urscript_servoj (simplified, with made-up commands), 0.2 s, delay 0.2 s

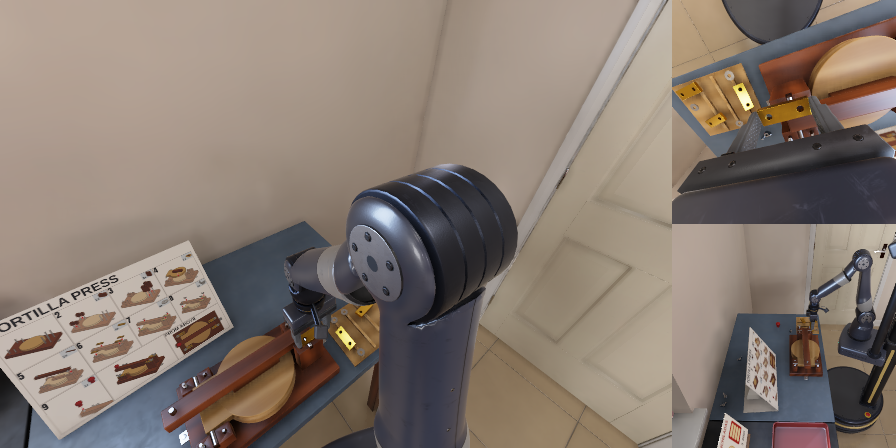R joints -18 21 111 0 48 -5, 374 102 964, 0 0 -100, -38 92 0, 69. Torso joints 527. Base. Camera 24 133 1566, 76 -20 -61, -25 -97 0
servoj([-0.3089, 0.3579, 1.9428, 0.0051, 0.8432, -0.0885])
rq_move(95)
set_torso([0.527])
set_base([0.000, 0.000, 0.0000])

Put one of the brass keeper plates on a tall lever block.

servoj([-0.3439, 0.4001, 1.9306, 0.0033, 0.8128, -0.0608])
rq_move(118)
set_base([0.000, 0.000, 0.0001])
